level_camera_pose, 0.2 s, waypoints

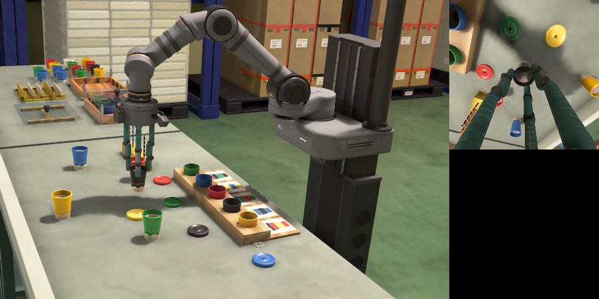R -208 614 1506, -1 100 0, 11 0 -99, 46. Base. Camera 706, 2 34 94, 100 -6 0
R448654626499600500511500401046 B500500500

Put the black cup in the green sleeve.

R457650634500600500511500401045
